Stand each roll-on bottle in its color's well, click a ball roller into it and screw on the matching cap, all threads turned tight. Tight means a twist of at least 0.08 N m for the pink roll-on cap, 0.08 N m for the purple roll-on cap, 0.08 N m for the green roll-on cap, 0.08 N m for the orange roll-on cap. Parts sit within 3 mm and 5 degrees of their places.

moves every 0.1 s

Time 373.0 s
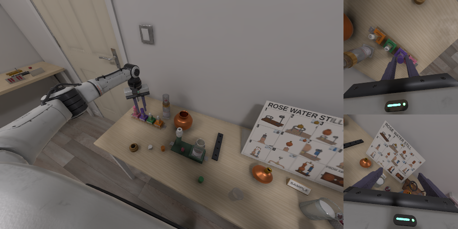C545 R646573253526555579591459498128e593593166 L452630385500600500407500463031e421557317 E520546

L500500500500447500500
L501500500500450500500
L500500500500461500500e500500500
L500501500500481500500
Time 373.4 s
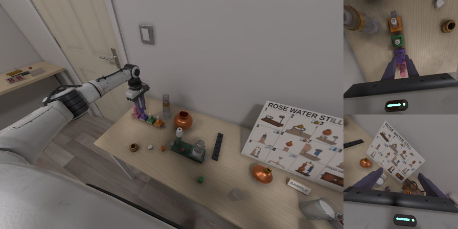C545 R646573253526555579591459498128e593593166 L452630385500600500458500409031e422558317 E520546

L500500500500495500500
hold
L500500500500500500484
hold
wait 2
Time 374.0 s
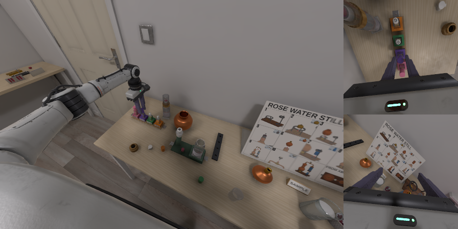C545 R646573253526555579591459498128e593593166 L452630385500600500459500409031e421558317 E520546

hold
hold
L500500500500509500500
L500500500500528500492
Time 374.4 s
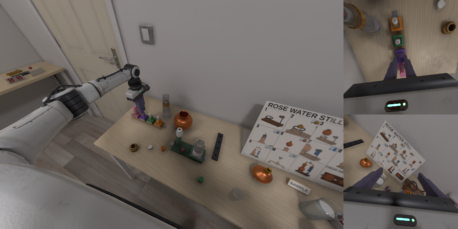C545 R646573253526555579591459498128e593593166 L452630385500600500454500411021e421558317 E520546

L500500500500543500500
L500500500500551500500
L500500500500554500500
L500501500500554500500e500495502
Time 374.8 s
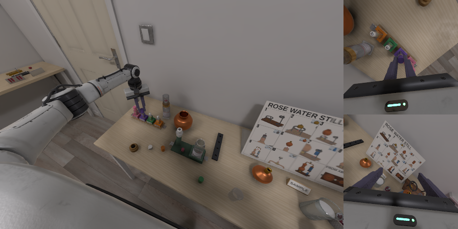C545 R646573253526555579591459498128e593593166 L452631385500600500406500465021e421557317 E520546

L500501500500555500500
L500501499500555500500
L501501499500554500500
L501501499499554500500
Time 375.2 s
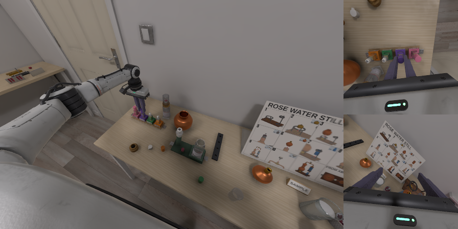C545 R646573253526555579591459498128e593593166 L452631385500600501411499545021e421556317 E520546

L500501499499555500500
L500501499499555499500e500496501
L500501499499555499500
L500501499499555500500
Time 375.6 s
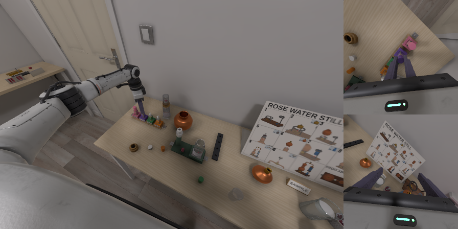C545 R646573253526555579591459498128e593593166 L452631385500600500474500597021e421555317 E520546

L500501499500554500500
L500501499500554500500
L500501499499555500500
L500501499499555500500e501495501
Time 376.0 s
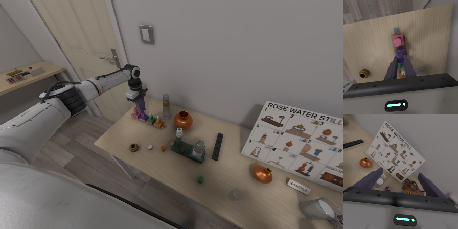C545 R646573253526555579591459498128e593593166 L452631385500600500554500584021e421555317 E520546

L500501499499555500500
L500501499500554500500
L500501499500553500500
L499501499500550500500
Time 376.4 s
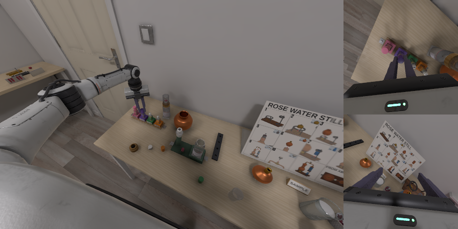C545 R646573253526555579591459498128e593593166 L453631385500600500598500518021e421554318 E520546

L499501499499539500500
L499501499499519500500
hold
hold
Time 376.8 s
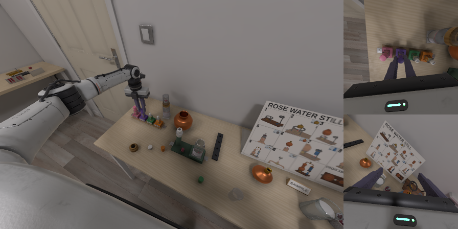C545 R646573253526555579591459498128e593593166 L452631385501600500598499482021e421554317 E520546

L500501499500500500510
hold
hold
hold
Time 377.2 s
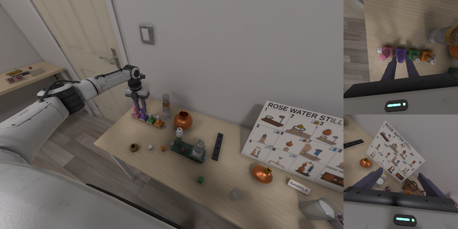C545 R646573253526555579591459498128e593593166 L452631385501600500598500482031e420554317 E520546

L500499501499497500500
L500499501499482500500
L500500500500464501500
L500500500500452501500e499499499
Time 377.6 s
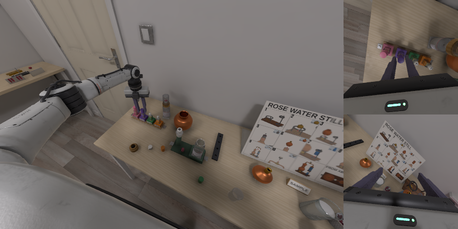C545 R646573253526555579591459498128e593593166 L452631385500600499600500501031e421555317 E520546

L500500500500447500500
L500500500500446500500
L500500500500446500500
L500500500500445500500e500499501
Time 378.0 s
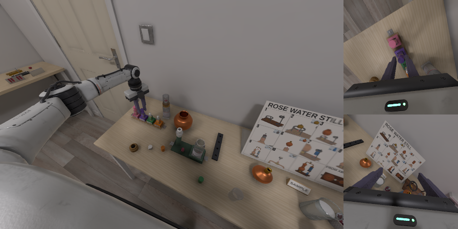C545 R646573253526555579591459498128e593593166 L452631385500600500569500572031e421555317 E520546

L500500500500445500500
L500500500500445500500
L500501499499445500500
L500500500499446500500
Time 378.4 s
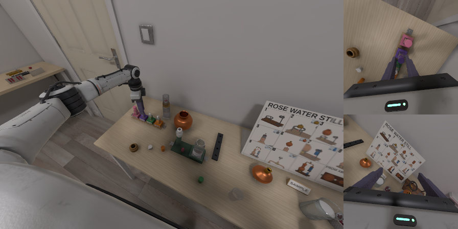C545 R646573253526555579591459498128e593593166 L452631385500600500492500600031e421556317 E520546

L500499500500446500500
L500500500500445500500e499499500
L500500500499445500500
L500500501499446500500
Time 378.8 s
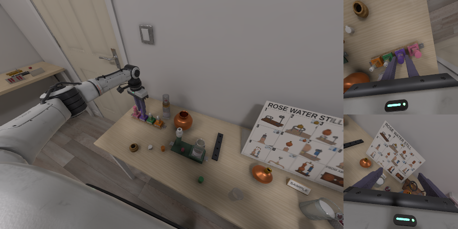C545 R646573253526555579591459498128e593593166 L452631385500600500421500561031e421556317 E520546

L500500500500446500500
L500500499500445501500
L500500499499445500500
L500500500500446500500e500501500
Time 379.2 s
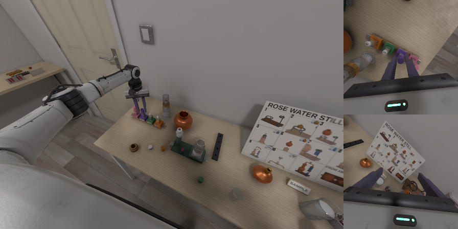C545 R646573253526555579591459498128e593593166 L452631385500600500402500482031e422558317 E520546

L500500500500446500500
L500500501500448500500
L500501500500454500500
L500501500500471500500
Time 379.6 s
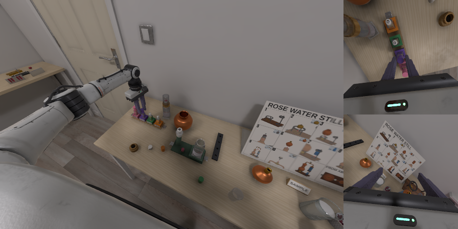C545 R646573253526555579591459498128e593593166 L452631385500600500450500413031e422558317 E520546

L500500500500489500500
hold
L500499500500501500484
hold
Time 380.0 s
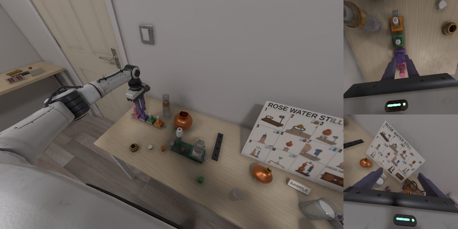C545 R646573253526555579591459498128e593593166 L452631385500600500459500409031e422559317 E520546

L500500500500500500500
hold
L500500500500502500500
L500500500500518500500e499496501
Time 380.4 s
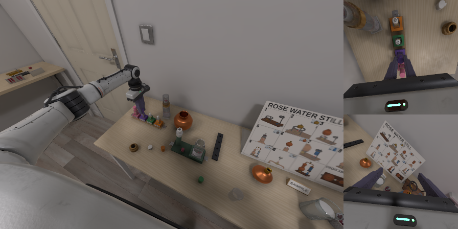C545 R646573253526555579591459498128e593593166 L452631385500600500458500409022e422559317 E520546

L500500500500537500490
L500501500500548500500
L500501500500552500500
L500501500500554500500
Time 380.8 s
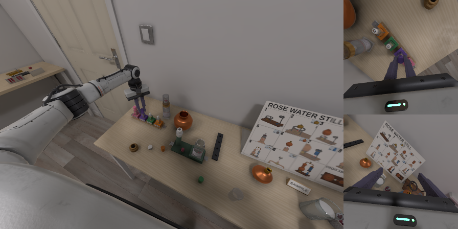C545 R646573253526555579591459498128e593593166 L452631385500600500416500446021e422557317 E520546

L500501500500555500500e499496501
L500501499500555500500
L500501499500554500500
L500501499499554500500
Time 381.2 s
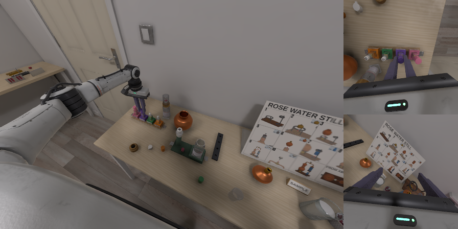C545 R646573253526555579591459498128e593593166 L452631385500600501407500536021e421556317 E520546

L500501499499555500500
L500501499499555500500
L500501499500555500500e499497501
L500501499500555500500
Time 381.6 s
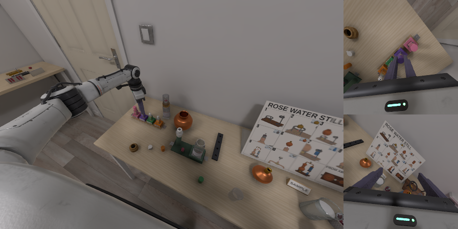C545 R646573253526555579591459498128e593593166 L452631385500600501464499593021e421556317 E520546

L500501499499555500500
L500501499499554500500
L500501499499554500500
L500501499499555500500e501496501
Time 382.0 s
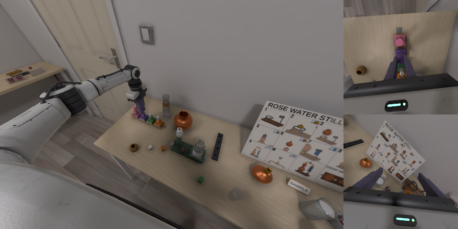C545 R646573253526555579591459498128e593593166 L452632385500600501545500589021e421555317 E520546

L500501499499555500500
L500501499499555500500
L500501499499554500500
L499501499500552500500
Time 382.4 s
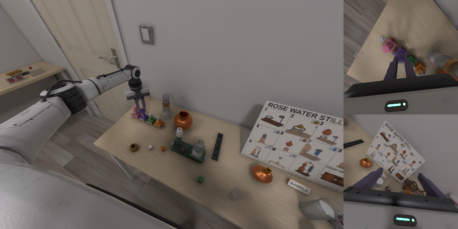C545 R646573253526555579591459498128e593593166 L453632385500600500596500528022e422554318 E520546

L499501500500548500500
L499501500500531500500
hold
L500501500
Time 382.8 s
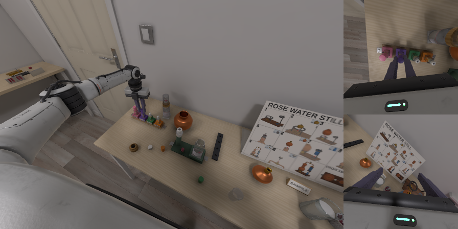C545 R646573253526555579591459498128e593593166 L452632385500600500599500483021e421554318 E520546

hold
L500501500500501500515
hold
hold
hold
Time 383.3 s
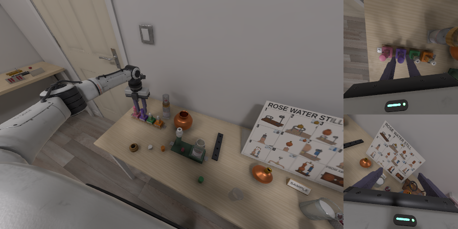C545 R646573253526555579591459498128e593593166 L452632385500600500599500483036e421555318 E520546

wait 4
L500499501
hold
hold
hold
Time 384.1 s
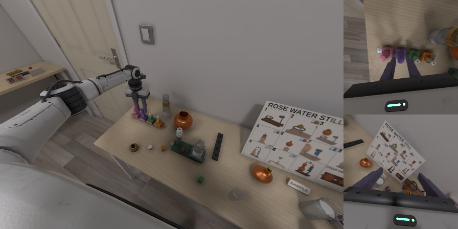C545 R646573253526555579591459498128e593593166 L452632385500600500598500482036e422554318 E520546

L502490498500501499500e495494500
L504480495500502498500e488489498
L510475487501505496500
L518476477501509494504
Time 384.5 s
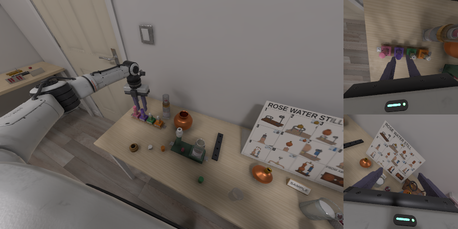C545 R646573253526555579591459498128e593593166 L454626384502600500598498480036e416551317 E520546

L525481468501512492500
L531488462501514491500
L533493459502515490500
L534495459503516489500
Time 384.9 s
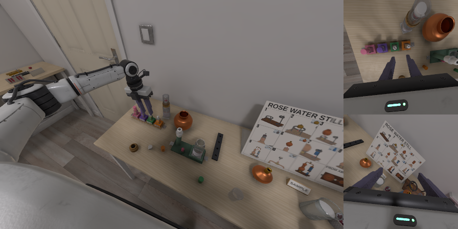C545 R646573253526555579591459498128e593593166 L468618367516599502590486459040e405551311 E520546

L534497458504516489500e480502487
L534498458504516488500e483502488
L534499458504516489500e486504489
L534499459505515489500e490505491
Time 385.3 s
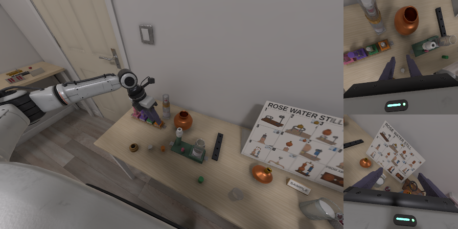C545 R646573253526555579591459498128e593593166 L482617348533594503574477437040e397553306 E520546

L534499459506515489500e490505491
L533499459507515489500
L534499458508514490500
L534500458508514490500
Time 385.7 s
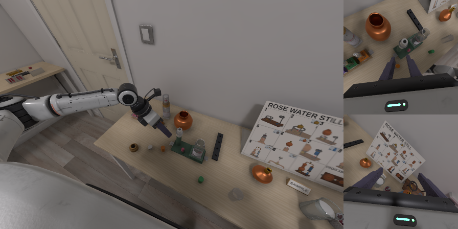C545 R646573253526555579591459498128e593593166 L498617330548588505554475420040e394556303 E520546

L533502459508514489500
L533505459509513489500
L533510459510512490500
L532514461510512490500
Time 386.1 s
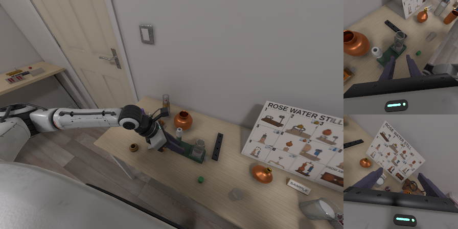C545 R646573253526555579591459498128e593593166 L512619312562579506533481408040e396562301 E520546

L531519462510511491500
L530524463510510491500
L528526465510510491500
L525527468510509492500
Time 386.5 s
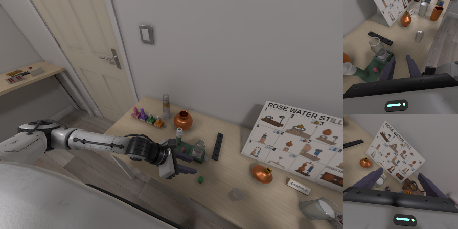C545 R646573253526555579591459498128e593593166 L526629295573568506515492401040e402576298 E520546

L519524476508506494500
L512519486505503496500
L505511493502502498500e504506498
hold
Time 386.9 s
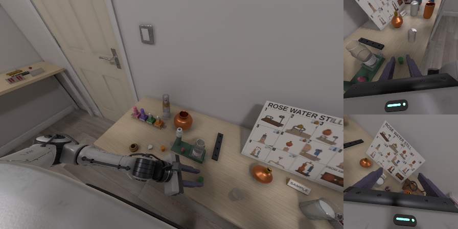C545 R646573253526555579591459498128e593593166 L532637287578563506508500400040e406585294 E520546

hold
L500500500
L501501501
L503506502
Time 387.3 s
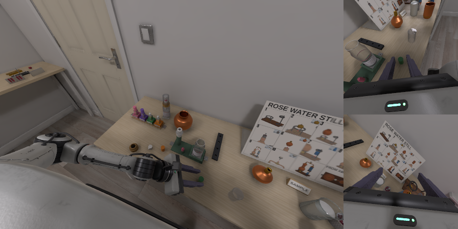C545 R646572253526555579591459498128e593593166 L532638288578563506508500400040e406584294 E520546

L505511502500500501500
L507513502
L507513502e509504501
L506512501e508502502
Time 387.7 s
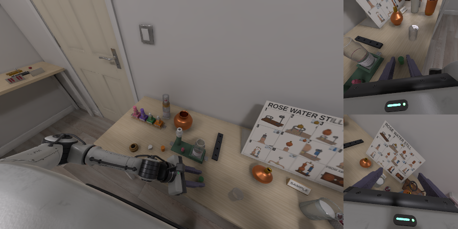C545 R646573253526555579591459498128e593593166 L535644289577563506508500400040e410587294 E520546

L505510501e507501503
L503506501e504501502
Le501500501
hold
L500500500500500500460
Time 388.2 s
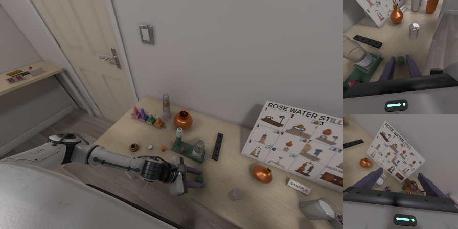C545 R646573253526555579591459498128e593593166 L536646289577563506508500400040e412587295 E520546

L500500500
hold
hold
hold
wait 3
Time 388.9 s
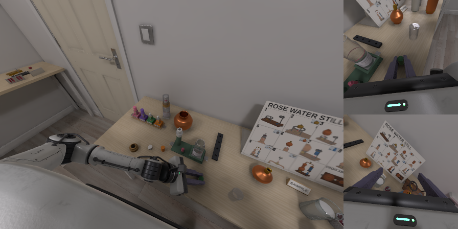C545 R646573253526555579591459498128e593593166 L536646289577563506508500400021e412587295 E520546

L499492501500499500500
L496483505500498500500
L490475514500495500500
L484469522500492500500
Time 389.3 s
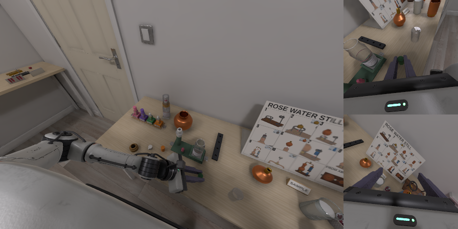C545 R646573253526555579591459498128e593593166 L534639292577563509512500401021e409584296 E520546

L480466527500490500500
L478465530500489500500
L477466532500488500500
L476468532500488500500
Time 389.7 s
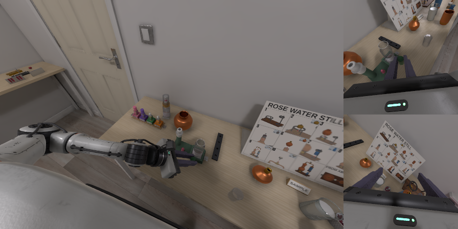C545 R646573253526555579591459498128e593593166 L524624305574564522528500404021e400575297 E520546

L476468532501488500500
L476468533501488500500
L475470534500488500500
L474474535500487500500
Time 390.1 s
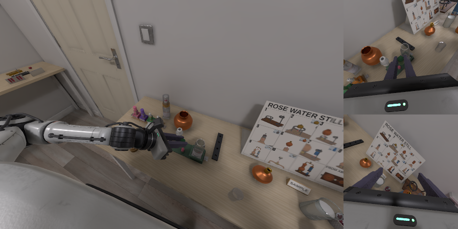C545 R646573253526555579591459498128e593593166 L513610319569563535545500411021e392564296 E520546

L472480537500486500500
L470487540500485500500
L469495542500485500500
L469501541501485500500
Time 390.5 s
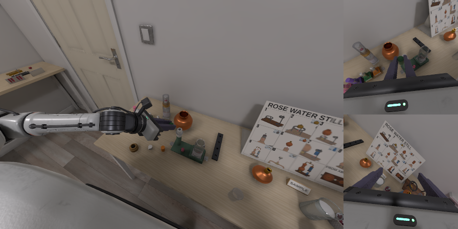C545 R646573253526555579591459498128e593593166 L500604336559564549564500423021e386557293 E520546

L469506541501485500500
L469510541500484500500
L470512540500485500500
L470515539500485500500
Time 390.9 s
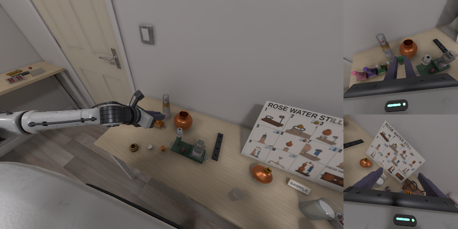C545 R646573253526555579591459498128e593593166 L488607352548563560578500438021e383556291 E520546

L470516540501485500500
L471515539501485501500
L471515538500486501500
L472516536500487500500
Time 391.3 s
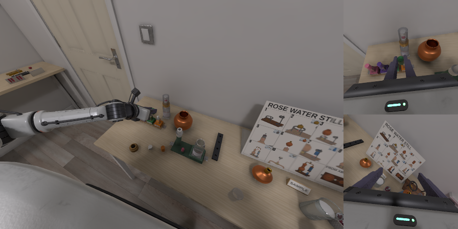C545 R646573253526555579591459498128e593593166 L473614372532563571591500459021e385559292 E520546

L479516528500489500500
L486513518500493500500
L494508508500497500500
hold
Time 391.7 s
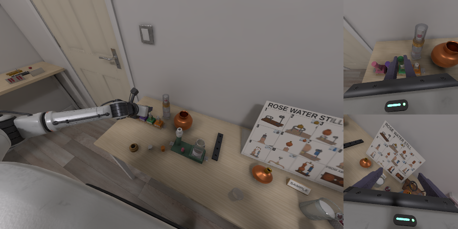C545 R646573253526555579591459498128e593593166 L466620380524563574595500469021e387562293 E520546

L500500499
hold
hold
hold
L501506500
